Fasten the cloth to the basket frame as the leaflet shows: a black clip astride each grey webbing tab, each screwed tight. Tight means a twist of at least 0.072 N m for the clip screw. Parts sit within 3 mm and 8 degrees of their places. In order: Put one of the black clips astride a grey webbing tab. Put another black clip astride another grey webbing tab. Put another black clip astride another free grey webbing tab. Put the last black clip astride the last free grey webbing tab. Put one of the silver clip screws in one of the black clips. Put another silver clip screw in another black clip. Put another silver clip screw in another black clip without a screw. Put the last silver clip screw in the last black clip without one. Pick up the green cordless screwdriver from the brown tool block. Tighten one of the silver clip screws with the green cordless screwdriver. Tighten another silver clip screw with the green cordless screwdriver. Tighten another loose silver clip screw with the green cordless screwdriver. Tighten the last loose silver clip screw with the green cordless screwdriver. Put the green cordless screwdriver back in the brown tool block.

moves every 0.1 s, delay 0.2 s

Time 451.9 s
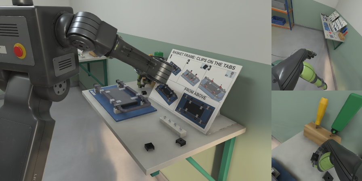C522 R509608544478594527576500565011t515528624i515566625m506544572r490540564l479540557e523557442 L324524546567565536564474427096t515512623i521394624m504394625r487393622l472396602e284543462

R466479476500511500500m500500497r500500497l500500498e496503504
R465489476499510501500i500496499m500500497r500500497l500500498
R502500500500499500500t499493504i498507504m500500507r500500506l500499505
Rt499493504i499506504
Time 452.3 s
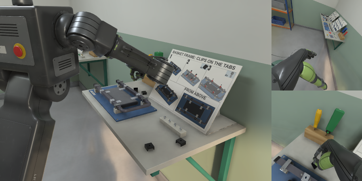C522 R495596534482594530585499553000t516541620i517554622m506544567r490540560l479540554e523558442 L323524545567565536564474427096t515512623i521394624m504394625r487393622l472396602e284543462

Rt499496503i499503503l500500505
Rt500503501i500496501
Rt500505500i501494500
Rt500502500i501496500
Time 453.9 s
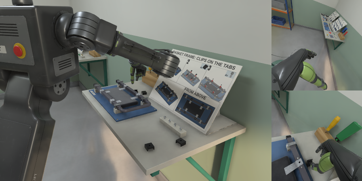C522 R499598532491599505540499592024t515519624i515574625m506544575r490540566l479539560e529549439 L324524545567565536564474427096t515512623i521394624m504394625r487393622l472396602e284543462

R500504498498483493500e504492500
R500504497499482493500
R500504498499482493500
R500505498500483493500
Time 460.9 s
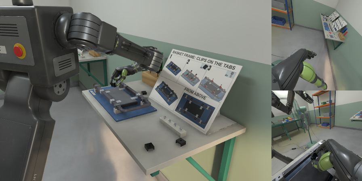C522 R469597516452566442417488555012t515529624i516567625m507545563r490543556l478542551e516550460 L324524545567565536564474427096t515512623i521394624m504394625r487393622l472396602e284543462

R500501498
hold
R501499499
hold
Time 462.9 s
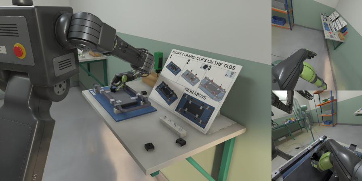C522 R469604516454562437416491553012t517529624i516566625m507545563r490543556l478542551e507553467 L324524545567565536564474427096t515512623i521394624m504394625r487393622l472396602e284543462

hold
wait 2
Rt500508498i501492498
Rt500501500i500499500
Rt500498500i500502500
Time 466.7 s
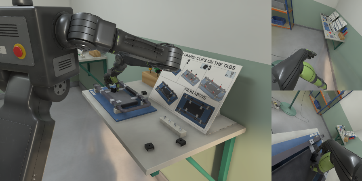C522 R467603514515596523417500555028t515517625i515576625m507544574r490540566l479539560e532543438 L324524545567565536564474427096t515512623i521394624m504394625r487393622l472396602e284543462

hold
R501499500
hold
R501499499501500500500
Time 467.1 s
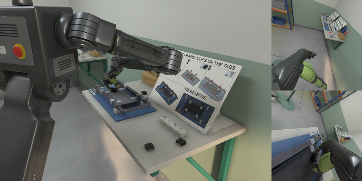C522 R467604514521593531417500556028t515517625i515576625m507544574r490540566l479539560e531546436 L323524545567565536564474427096t515512623i521394624m504394625r487393622l472396602e284543462

Rt500503500i500497500
R500500497505500497500t500505500i500496500
R499501496510500493500t500502500i500498500
R498502496513500491500
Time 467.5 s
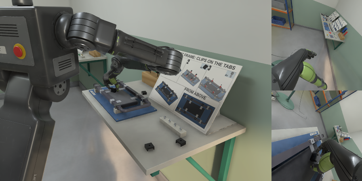C522 R467604514523591534417500556024t515520625i515574625m507544574r490540566l479539560e531547435 L323524545567565536564474427096t515512623i521394624m504394625r487393622l472396602e284543462

R498501496514500491500
R498501496514500491500
R499502496514500491500
R499502497514500491500e493515489
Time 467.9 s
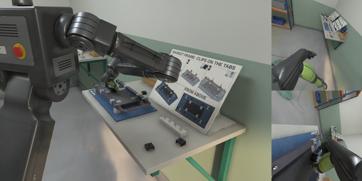C522 R467604514534580550417500556024t515520625i515573625m507544574r490540566l479539560e529554430 L323524545567565536564474427096t515512623i521394624m504394625r487393622l472396602e284543462

R499501498514500491500
R499501498514500491500
R500502497514500491500
R501501498509500494500
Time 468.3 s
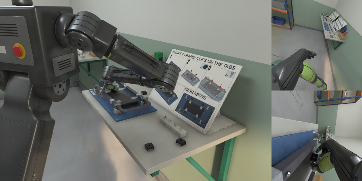C522 R466604513543563565417499556024t515520625i515573625m507544574r490540566l479539560e526561425 L323524545567565536564474427096t515512623i521394624m504394625r487393622l472396602e284543462

hold
R501500500501500500500
R500500499
hold
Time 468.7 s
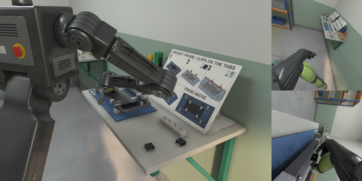C522 R467604513547555569417499556024t515520625i515573625m507544574r490540566l479539560e524563423 L323524545567565536564474427096t515512623i521394624m504394625r487393622l472396602e284543462

Rt500504500i500497500
Rt500505500i500495500
Rt500505500
Rt500505500i500495500
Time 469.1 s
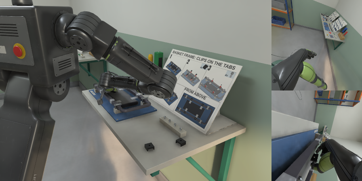C522 R466604513546555570417499556021t515522625i515572625m507544574r490540566l479539560e524563423 L323524545567565536564474427096t515512623i521394624m504394625r487393622l472396602e284543462

Rt500505500i500495500
Rt500505500i500495500
Rt500502499i500498499
Rt501507498i501493498m500500499r500500499l500500499
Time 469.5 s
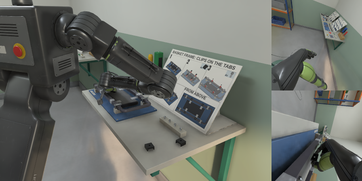C522 R466604513546555570417499556014t515527625i515567626m507544574r490540566l479539560e524563423 L323524545567565536564474427096t515512623i521394624m504394625r487393622l472396602e284543462

Rt501513496i502488496m500500497r500500497l500500497
Rt501515496i502486496
Rm500500497r500500497l501500497
Rm500500497r500500497
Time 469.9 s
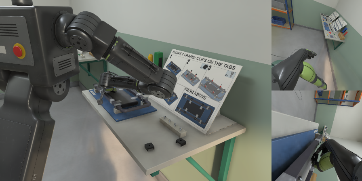C522 R466604513546555570417499556012t515528624i515566625m507544571r490540563l479539557e524563423 L323524545567565536564474427096t515512623i521394624m504394625r487393622l472396602e284543462

Rm500500497l500500498
Rm500500497r499500497l500500498
hold
Rm500500497r500501497l500501498
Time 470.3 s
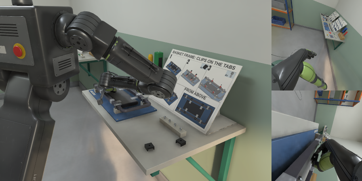C522 R466604513546555570417499556012t515528624i515566625m507544568r491540561l479539555e524563423 L323524545567565536564474427096t515512623i521394624m504394625r487393622l472396602e284543462

hold
Rm500500497r500501498l500501498
R502500500
hold
Rm500501499r500501499l500501499
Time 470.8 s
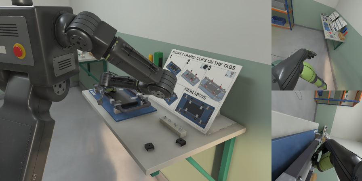C522 R466604513546555570417499556012t515528624i515566625m507544564r490541557l478541552e524563423 L323524545567565536564474427096t515512623i521394624m504394625r487393622l472396602e284543462

hold
hold
R501489500499502501500
R502480501497505502500
R503480503494510504500
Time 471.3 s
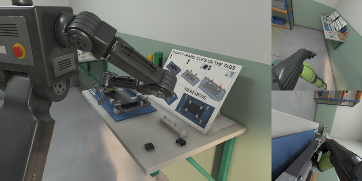C522 R467604513547555569417499556012t515528624i515566625m507545563r490542556l478542551e524563423 L323524545567565536564474427096t515512623i521394624m504394625r487393622l472396602e284543462

R505486505492513506500
R506490506492515507500
R506493506492516508500
R506495506492515509500e493502518
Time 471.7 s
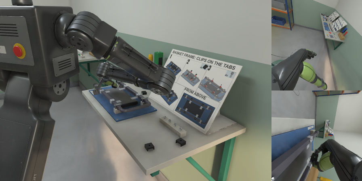C522 R469597515553566554429499570012t515528624i515566625m507545563r490542556l478542551e523563430 L323524545567565536564474427096t515512623i521394624m504394625r487393622l472396602e284543462

R507496506493515509500e494501517
R507497505494515509500
R506498505494515510500
R506498505494515510500
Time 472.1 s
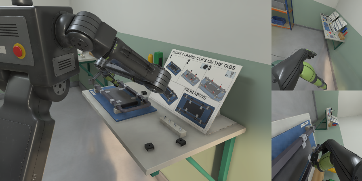C522 R471596517554576536445499583012t515528624i515566625m507545563r490542556l478542551e521564435 L324524545567565536564474427096t515512623i521394624m504394625r487393622l472396602e284543462

R505497504495515510500
R505497504496515510500
R505498504496515510500
R506499504497515511500
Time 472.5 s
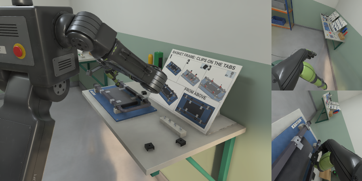C522 R473596518546587516467500595012t515528624i515566625m507545563r490542556l478542551e517566440 L323524545567565536564474427096t515512623i521394624m504394625r487393622l472396602e284543462

R506498503498515511500
R506498503498515511500
R505498503499515511500
R506499502500515511500
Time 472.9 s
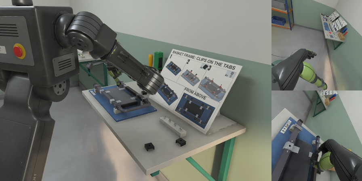C522 R474596520535594504487500599012t515528624i515566625m507545563r490542556l478542551e515568442 L324524545567565536564474427096t515512623i521394624m504394625r487393622l472396602e284543462

R506499502500515511500
R506499502500515512500e497503499
R505499502501515511500e498503498
R506498502503515511500
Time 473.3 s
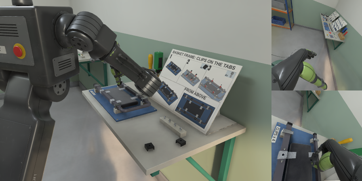C522 R476596521519598497509501600012t515528624i515566625m507545563r490542556l478542551e512570442 L324524545567565536564474427096t515512623i521394624m504394625r487393622l472396602e284543462

R506499502503515511500
R506499502503515511500
R506499501504515511500
R506500501505515510500
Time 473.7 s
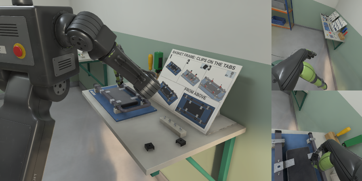C522 R478596523499600499534501594012t515528624i515566625m507545563r490542556l478542551e511573440 L324524545567565536564474427096t515512623i521394624m504394625r487393622l472396602e284543462

R506499501505515510500
R506499502506515510500
R506500501506515510500
R507500501507515509500
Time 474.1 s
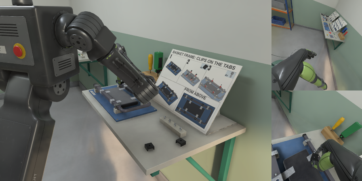C522 R480596524484598508554501584012t515528624i515566625m507545563r490542556l478542551e508576436 L324524545567565536564474427096t515512623i521394624m504394625r487393622l472396602e284543462

R507500502507515508500
R507500502508515508500
R507500502508515508500
R508501502509515507500
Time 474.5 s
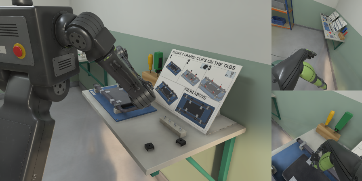C522 R482596525476595521569502572012t515528624i515566625m507545563r490542556l478542551e506579433 L324524545567565536564474427096t515512623i521394624m504394625r487393622l472396602e284543462

R509502503509515507500
R508504503510514507500e490508490
R507507503509513505500
R505506501506509503500
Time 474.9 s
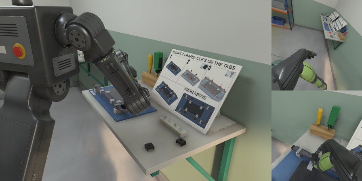C522 R485596528472587541584502554012t515528624i515566625m507545563r490542556l478542551e500584427 L323524545567565536564474427096t515512623i521394624m504394625r487393622l472396602e284543462

hold
hold
hold
R500500499499501500500
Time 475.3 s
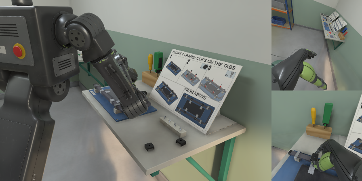C522 R486598529473584548588501547012t515528624i515566625m507545563r490542556l478542551e498586425 L323524545567565536564474427096t515512623i521394624m504394625r487393622l472396602e284543462

R499502500499503499500
R499504500499504499500
R500505499
R500506499
R501505499
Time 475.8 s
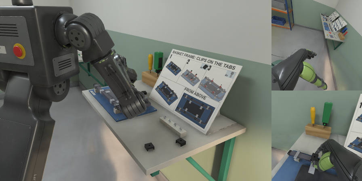C522 R486599529476585548590501543012t515528624i515566625m507545563r490542556l478542551e496587426 L323524545567565536564474427096t515512623i521394624m504394625r487393622l472396602e284543462

R501505499
R501504499
R501504500
R501503500
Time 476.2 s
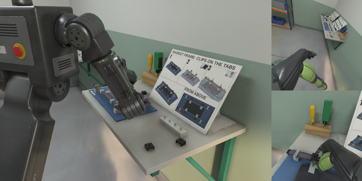C522 R486601529476585548590501543012t515528624i515566625m507545563r490542556l478542551e496587426 L324524545567565536564474427096t515512623i521394624m504394625r487393622l472396602e284543462

R501502500
R501502499
R501502499
R501499500
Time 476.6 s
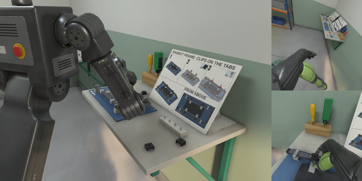C522 R486603529476585548590501543012t514528624i515565625m507545563r490542556l478542551e495587425 L323524545567565536564474427096t515512623i521394624m504394625r487393622l472396602e284543462

hold
hold
hold
hold
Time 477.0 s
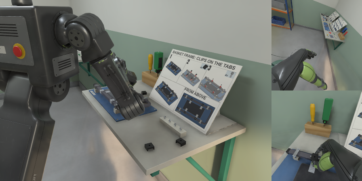C522 R486603529476585548590501543012t514528624i515565625m507545563r490542556l478542551e495587425 L323524545567565536564474427096t515512623i521394624m504394625r487393622l472396602e284543462

hold
R501500499t501507499i501494499
Rt500501500i500499500
Rt500498500i500502500
Rt500496500i500504500
Rt500493500i500507500m500499503r500499502l500499501
Rt501493500i500506500m500499507r500497503l501497503
Rt501496500m499498507r500499506l501498505
Rm499500506r500500504l500499503
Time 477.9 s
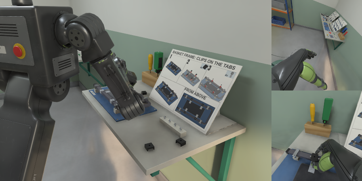C522 R486603529476585548590501543019t514523625i515570625m507545564r490542556l478542551e495587425 L324524545567565536564474427096t515512623i521394624m504394625r487393622l472396602e284543462

Rm500500505r500499503l500500502
Rr500500502l500500502
Rm500500502r500500502
Rr500500502
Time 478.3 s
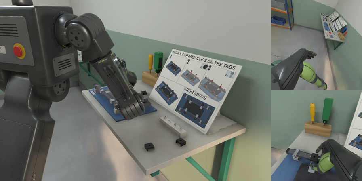C522 R486603529476585548590501543024t515519625i515574625m506544572r490540562l478539555e495587425 L323524545567565536564474427096t515512623i521394624m504394625r487393622l472396602e284543462

Rr500500502l500500502
R501499500e508496501
Rr500500502e522487503
Rl501500501e531481505
Re533477507
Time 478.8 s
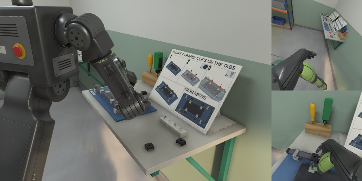C522 R486603529476585548590501543024t515519625i515574625m506544574r490540565l478539558e497586425 L323524545567565536564474427096t515512623i521394624m504394625r487393622l472396602e284543462

R501499499e531476508
Re528475509
Re525475510
Re523475511
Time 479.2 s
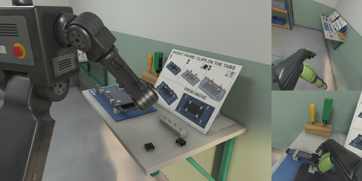C522 R486603529476585548590501543024t515519625i515574625m506544574r491540566l479539559e510577428 L324524545567565536564474427096t515512623i521394624m504394625r487393622l472396602e284543462

Re519478510
hold
R501499499
hold
